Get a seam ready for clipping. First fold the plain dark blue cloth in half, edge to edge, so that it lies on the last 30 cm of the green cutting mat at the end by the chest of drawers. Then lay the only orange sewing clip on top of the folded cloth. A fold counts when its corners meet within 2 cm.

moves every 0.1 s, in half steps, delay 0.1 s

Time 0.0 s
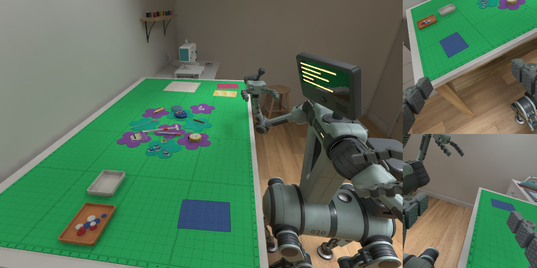C530 R565590477501507400400497499116e593664558 L587586350422550538546503589116e656638320

hold
L487500502501496496500
L469502505505490488489
L448504511508486481500
L433506514511480478480
L425508515511476475500
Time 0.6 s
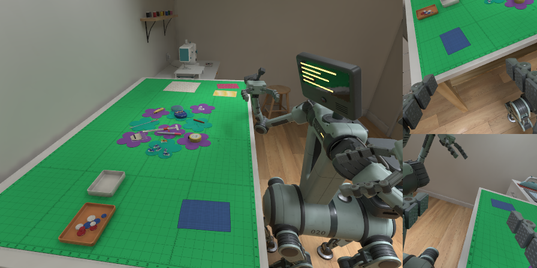C530 R565590477500507400400497499116e593664558 L576587352425558533535492593100e655629317

L425512515511474475479e465438476
L423514516509474476500
L422516515508472478479
L425518515510472479500
L425518515510472479480
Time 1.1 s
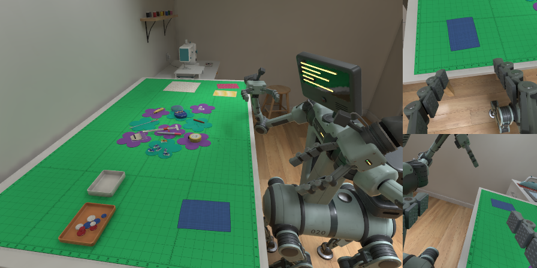C530 R565590477500507400400497499116e593664558 L555592357434572521507478597066e641611311

L426520513508470481500e398466487
L426524513505470481480
L427524515505468481500
L427526515507468482480
L429528513506468484500
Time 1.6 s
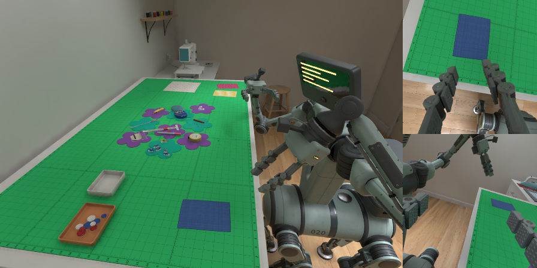C530 R565590477500507400400497499116e593664558 L534598360445583509474473593036e607608310

L432528513503468484486e377520535
Re503500500 L433528514501466483500e410496532
L436528514502466486500e440478528
L437528512500466487500e454472524
L438530511500466487500e454470527
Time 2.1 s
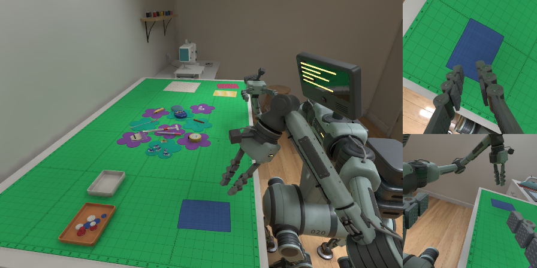C530 R565590477500507400400497499116e593664558 L516606364459591495442478578022e582607318

L441530511499466489500e456472528
L443530509499466489500e457474529
L445530509498466490500e457472532
L448530509498464490500e459474533
L451528508496464492500e459476536
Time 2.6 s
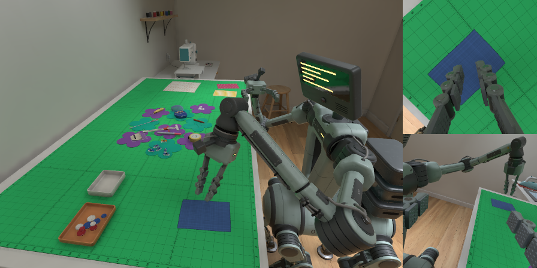C530 R565590477500507400400497499116e593663558 L500615367474595482417488554022e569599327

L452528507495466490500e459480539
L456528505494466492500e461480540
L461528506492464494500e462480542
L466524506493466496500e471476538
L471520504493472496500e475480536
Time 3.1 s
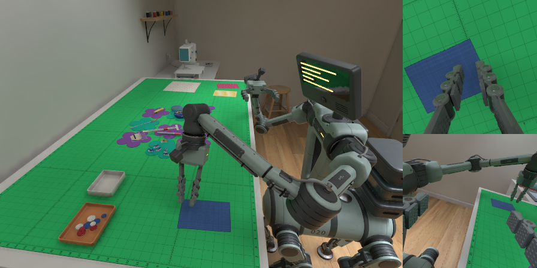C530 R565590477500507400400497499116e593664558 L488623369490595470403497523022e558593339

L479514503494478498500e477490530
L485510503496482499500e485492521
L492508501497490500500e493492512
hold
L501500498500500500500
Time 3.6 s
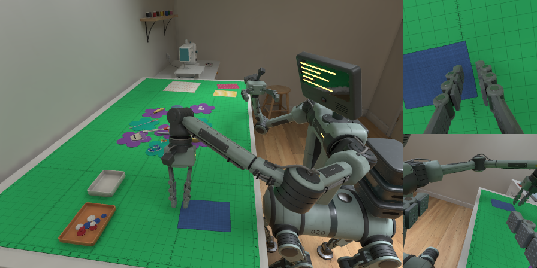C530 R565590477500507400400497499116e593664558 L484626370497594466400500510022e554591344

hold
L500500500
L501508496
L505522491500498500500e509496489
L506530490e514490486
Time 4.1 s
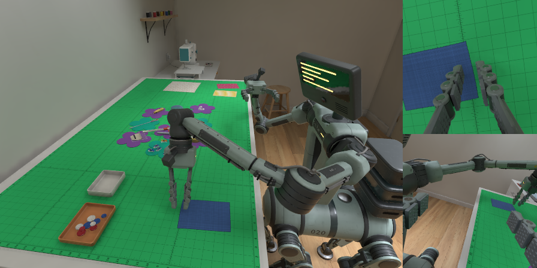C530 R565590477500507400400497499116e593664558 L485628369497594466400500509022e555591343

L502526494e506496492
L500520500e503498497
L500514500500498500495e504496498
L500508500e504494498
L501508498501500498488e504492498
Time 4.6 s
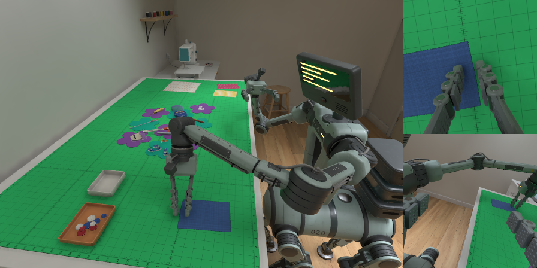C530 R565590477501507400400497499116e593664558 L485632368497594465400500508022e556589342

L501508498e504494498
L501510498500500500479e505494497
Le505494497
L501508498
hold
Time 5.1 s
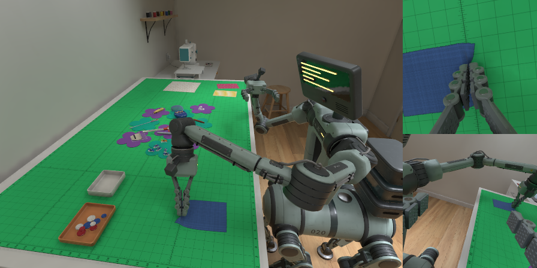C530 R565590477500507400400497499116e593664558 L486632368497594466400500508001e557587342

hold
L500498500502500501500
L501486498502500504500e510488495
L511470499501500508500e523474488
L523458498501500514500e533476476
